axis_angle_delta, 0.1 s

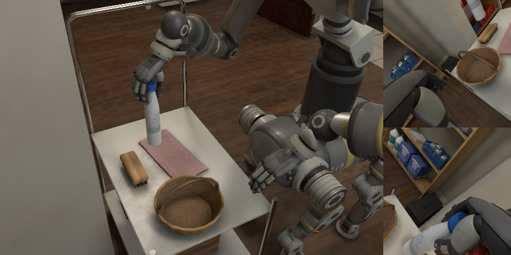R 616 -106 787, 0 0 -100, 97 26 0, 26, tips 12 19 104, 18 58 106, 3 58 105, -10 52 103, -23 53 92. L 430 216 676, 0 0 -100, -97 26 0, 81, tips 13 10 103, 18 -89 104, 3 -90 105, -11 -90 102, -24 -88 86. Camera 902 670 1366, -36 -68 -64, -89 46 2

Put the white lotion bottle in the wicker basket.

right position: -0.8 5.4 1.1; rotation: 0.00 0.00 1.00 5.0; gripper: 1.1; thumb: 0.2 2.1 -0.7; index: -0.2 -1.4 -0.4; middle: 0.0 -0.8 -0.2; ring: 0.0 0.0 0.0; little: 0.0 0.1 0.0
left position: 0.0 0.0 0.1; rotation: 0.16 -0.98 0.06 0.1
